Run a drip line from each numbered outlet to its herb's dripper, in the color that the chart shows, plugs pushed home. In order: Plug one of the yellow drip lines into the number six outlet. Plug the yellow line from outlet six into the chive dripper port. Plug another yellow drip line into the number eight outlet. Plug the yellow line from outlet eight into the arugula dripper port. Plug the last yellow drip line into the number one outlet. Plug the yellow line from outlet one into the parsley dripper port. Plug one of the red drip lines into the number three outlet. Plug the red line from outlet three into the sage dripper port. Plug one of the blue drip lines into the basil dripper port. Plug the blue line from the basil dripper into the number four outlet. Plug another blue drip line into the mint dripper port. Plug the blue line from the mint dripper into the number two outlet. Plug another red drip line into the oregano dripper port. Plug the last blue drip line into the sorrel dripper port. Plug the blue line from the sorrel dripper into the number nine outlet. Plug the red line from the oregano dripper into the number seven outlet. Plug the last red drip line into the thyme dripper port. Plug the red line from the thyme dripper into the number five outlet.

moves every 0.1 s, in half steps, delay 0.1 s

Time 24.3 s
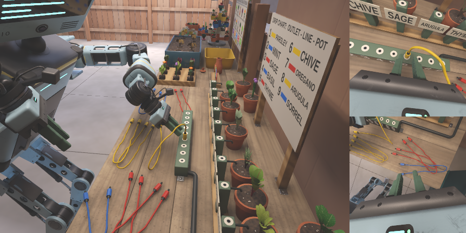C529 R439575354541589521545500411027e365565302 L507618434571570492489500401024e457567513

L454456520521508509500
L464476524531512514500
L477496528541516517500
L484510532548518520500
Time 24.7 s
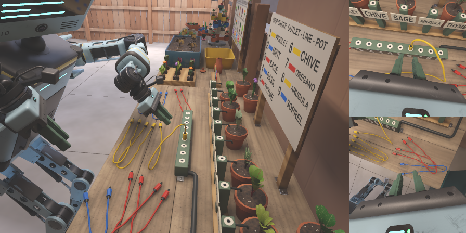C529 R439575354541589521545500411027e365565302 L496609438566575499483514402024e456558514

L489518534550520524500
L489518532549522526500
L489520534547522529500
L489520534546522530500e497490475
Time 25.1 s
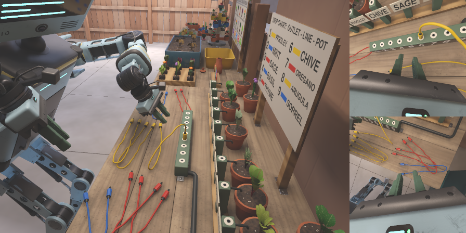C529 R439575354541589521545500411027e365565302 L494611444556582515466539415024e456554510

L489518534543524533500
L489518534540524536500
L489520534538524537500
L489520532537524540500
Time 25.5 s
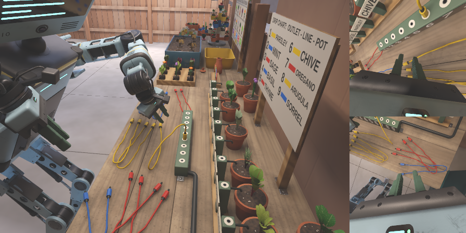C529 R439575354541589521545500411027e365566302 L491616453537585537437552442024e455554506

L489518532535524542500e497500475
L489520532532522544500e496494467
L490522530530522544503e495496464
L491526527527522548500e496510463
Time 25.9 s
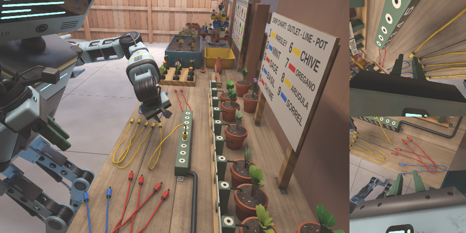C529 R439575354541589521545500411027e365565302 L488620460518582554414540469024e455554500

L492522524524520546500e499522468
L491520523520518542500
L494518517515514533500
L496512512510510522500e499514481
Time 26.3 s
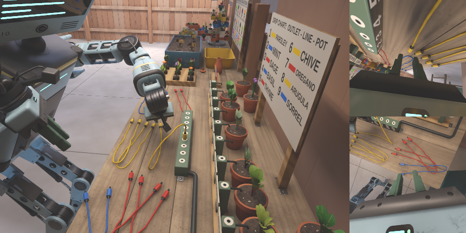C529 R439575354541589521545500411027e365565302 L486625465500574567401511488027e455558493

L498506505505506513500e499504485
hold
hold
hold
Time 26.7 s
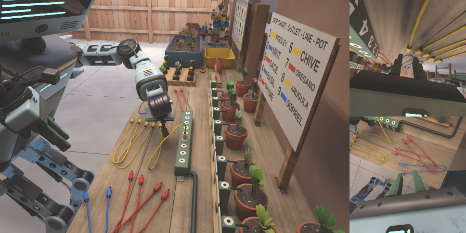C529 R439575354541589521545500411027e365565302 L486627467495571570400499493027e454561491

hold
L501514513
L502528523
L504538526502502499500
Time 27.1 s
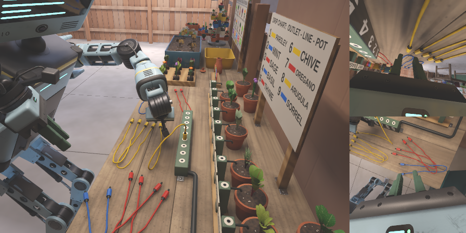C529 R439575354541589521545500411027e365565302 L486628468495571570400500493027e455561492

L503540520
L502532510
L501520502
L500512500
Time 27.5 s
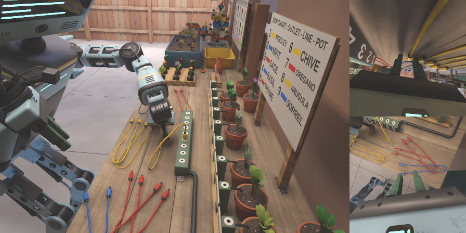C529 R439575354541589521545500411027e365565302 L486636472496570571400500494027e455565494

L500506500
L500506500498500501473
hold
hold
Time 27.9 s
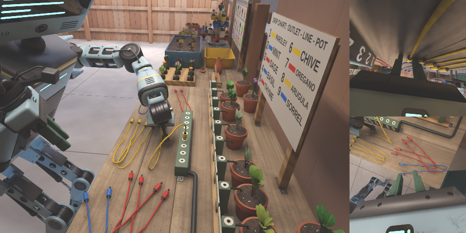C529 R439575354541589521545500411027e365565302 L486637472495570571400500494019e455566494

hold
hold
hold
L503496501e499488498
L504486500499500496500
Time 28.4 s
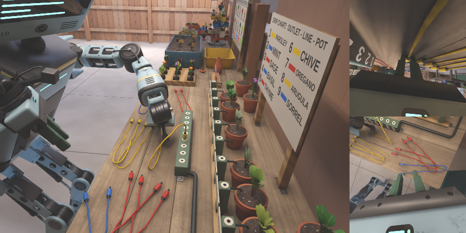C529 R439575354541589521545500411027e365565302 L486637472495570571400499494014e455566494

L506468500496498491500
L511456500492492484500
L517450500487488473500
L523452500481484462500
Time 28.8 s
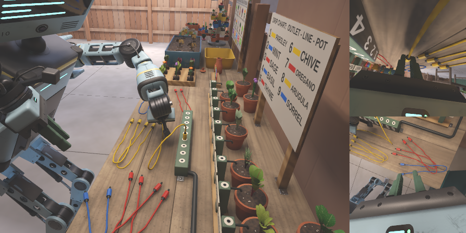C529 R439575354541589521545500411027e365565302 L488631472499573568401507491014e455560497

L529454497477480457500
L531454497475478456500e493452537
L531456497473476457500
L532456499471476458500
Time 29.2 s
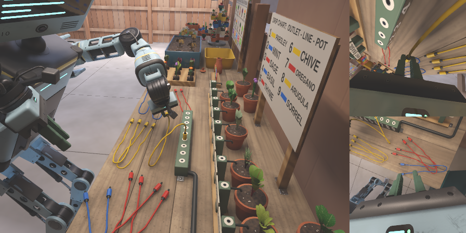C529 R439575354541589521545500411027e365565302 L494620472514581557410534474014e454550505

L532456499467476459500
L531454497466476462500
L531454497465476464500
L531456497463476465500e486476546
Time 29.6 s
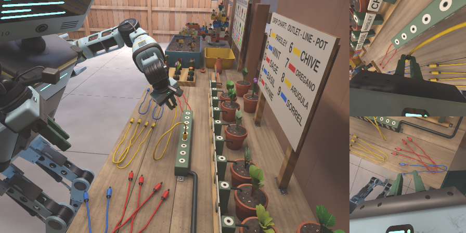C529 R439575354541589521545500411027e365565302 L501610471531586541431550448014e452543515

L532456499460476468500
L532454499459476471500
L531454497457476471500
L529454497456476474500
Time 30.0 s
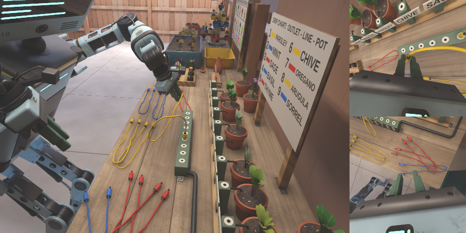C529 R439575354541589521545500411027e365565302 L507602471545586525453547425014e449539526

L529454497453476477500e486496546
L533456498451478478500
L539466496457480482500
L547480495463484486500
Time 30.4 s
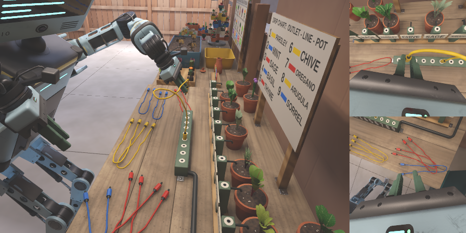C529 R439575354541589521545500411027e365565302 L513591470559581506476524406014e447539536

L565500492472488489500
L583520492485494493500e522530472
L588538490492498497500e526532456
L586546489
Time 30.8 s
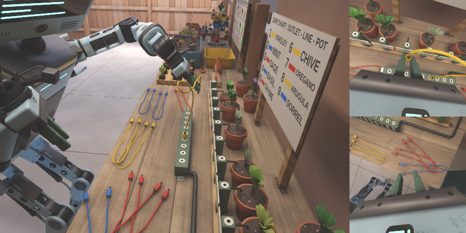C529 R439575354541589521545500411027e365565302 L528590469566574493489501401014e449545535

L571546490
L553540493
L533530496
L516518498
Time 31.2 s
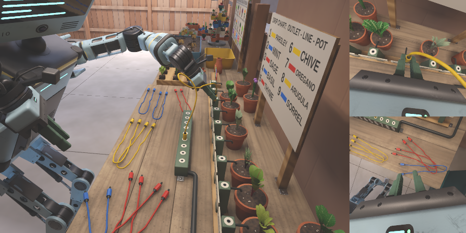C529 R439575354541589521545500411027e365565302 L544599467567574492489499401014e454553526

L506508498
L502504499
hold
hold
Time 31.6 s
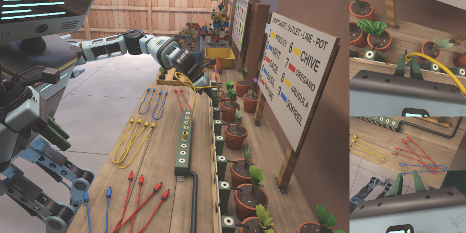C529 R439575354541589521545500411027e365565302 L547602467567574492489499401014e455555524

hold
hold
hold
hold
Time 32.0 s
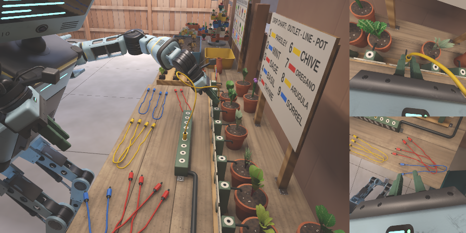C529 R439575354541589521545500411027e365565302 L547602467567574492489500401014e455555524

hold
L500506500501500497500
L499512503500500494500
L499518503499500492500
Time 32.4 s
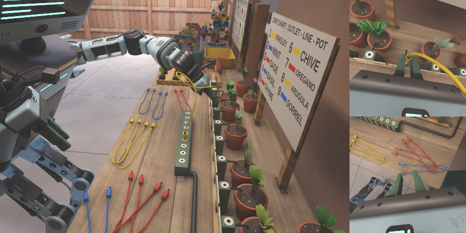C529 R439575354541589521545500411027e365565302 L547603467568573493489500401014e455555524

L499520503
L499522503499500498500
L501524502e501502497
L502530499e502506495
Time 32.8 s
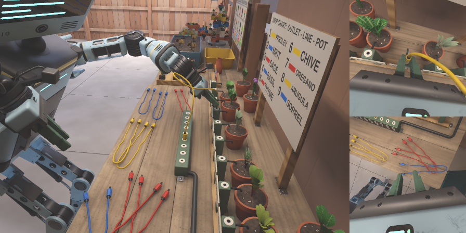C529 R439575354541589521545500411027e365565302 L547606467571570492489500401014e455557526

L502530499
L504534499
L504536499
hold
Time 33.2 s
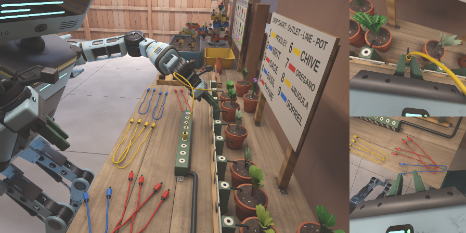C529 R439575354541589521545500411027e365565302 L547608467572569492489500401014e455558526

hold
L501522497
L499512498
L497504499
L497496499
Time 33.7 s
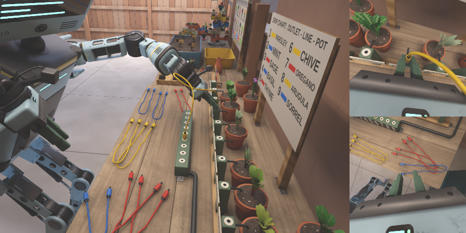C529 R439575354541589521545500411027e365565302 L547608467572569492489500401014e455558526

hold
hold
hold
L497494499500500500510
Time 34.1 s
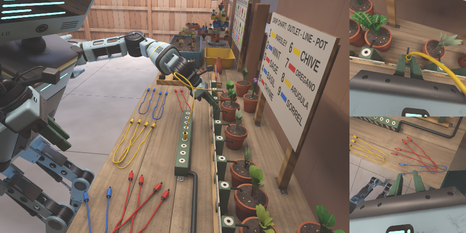C529 R439575354541589521545500411027e365565302 L547608467571570492489500401014e455558526

hold
hold
hold
L497500499
L494494500
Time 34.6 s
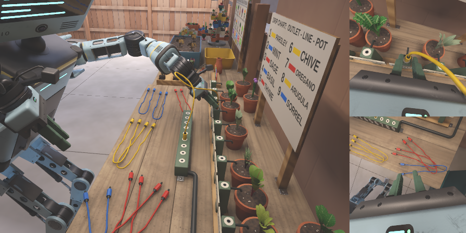C529 R439575354541589521545500411027e365565302 L546608467571570492489500401024e455557526

L485486501
L469474503
L452462508
L435448510e478454543
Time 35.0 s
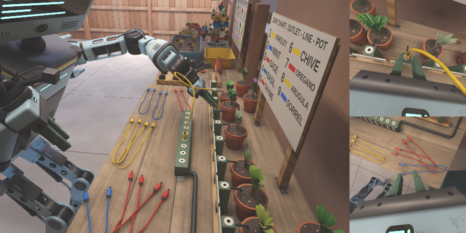C529 R439575354541589521545500411027e365565302 L543605468571570492489500401024e454555529

L418442510
L405440510
L402442512503500501500e467458547
L408452512508502503500e468456534
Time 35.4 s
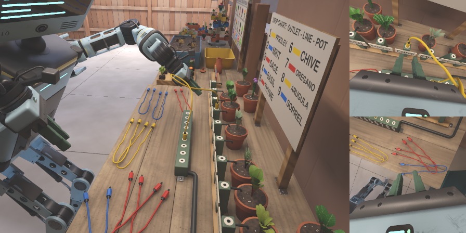C529 R439575354541589521545500411027e365565302 L525592469571570492489500401024e448545540

L416466509515506505500e474462521
L426490509524510508500e483470506
L438510506535514512500e492472490
L448528505544518515500
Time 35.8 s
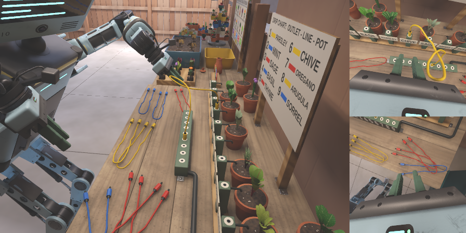C529 R439575354541589521545500411027e365565302 L506584472569572496484510402024e442537545

L454540503550522517500
L458544503548524520500
L458544503546524521500
L456542504545524523500
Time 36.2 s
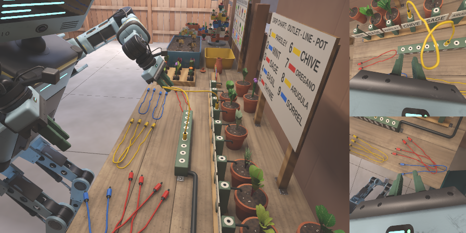C529 R439575354541589521545500411027e365565302 L496592472560579512466539415024e443534538

L456542504545524523500e510492453
L458542503542524527500e510494449
L458542503541524529503
L458542503539524530500
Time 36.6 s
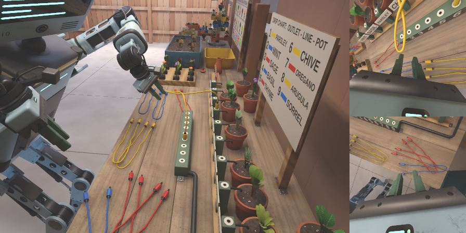C529 R439575354541589521545500411027e365565302 L486601473549582530442556440024e446532528

L456542504538524533500
L456542502537524535500
L458542501535524536500
L458542503533524537500
